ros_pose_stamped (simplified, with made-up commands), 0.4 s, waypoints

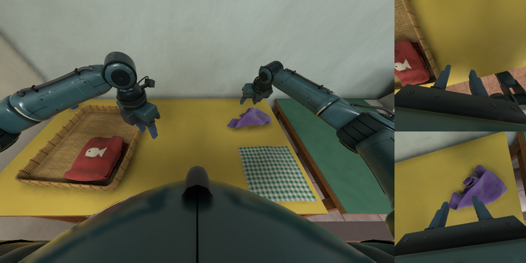R 651 -257 172, 41 1 -91, 1 -100 0, 55. L 398 166 242, 1 -1 -100, -50 -86 0, 44. Base. Head 0 50. Camera 106 0 589, 64 0 -77, 0 -100 0
right_pose: {position: {x: 0.6506, y: -0.2569, z: 0.1718}, orientation: {x: -0.978, y: -0.002, z: -0.207, w: 0.003}}
right_gripper: {position: 0.0554}
left_pose: {position: {x: 0.3977, y: 0.1664, z: 0.2416}, orientation: {x: 0.965, y: -0.261, z: 0.004, w: 0.002}}
left_gripper: {position: 0.0441}
base: {forward: 0.0000, left: 0.0000, turn_left: 0.000}
head: {pan: 0.000, tilt: 0.873}

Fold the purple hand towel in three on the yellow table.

right_pose: {position: {x: 0.6406, y: -0.2369, z: 0.1418}, orientation: {x: -0.978, y: -0.003, z: -0.208, w: 0.002}}
right_gripper: {position: 0.0444}
left_pose: {position: {x: 0.3973, y: 0.1666, z: 0.2418}, orientation: {x: 0.965, y: -0.261, z: 0.004, w: 0.002}}
base: {forward: 0.0000, left: -0.0002, turn_left: 0.000}
